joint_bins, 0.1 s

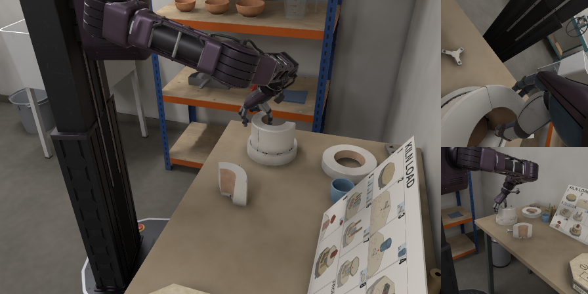R joints 75 21 -103 83 108 -69 -116, 420 2 101, 20 15 -97, -96 22 -17, 61, tips 14 6 105, 21 80 105, 3 78 105, -8 33 56, -17 33 50. Torso joints 760. Base. Camera 383 -1045 712, -6 83 -56, 100 6 -2

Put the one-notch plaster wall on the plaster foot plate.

129 129 128 130 128 127 129 180 128 129 128 128 127 128 128 127 128 128 128 128 128 128 128 128 128 128 128
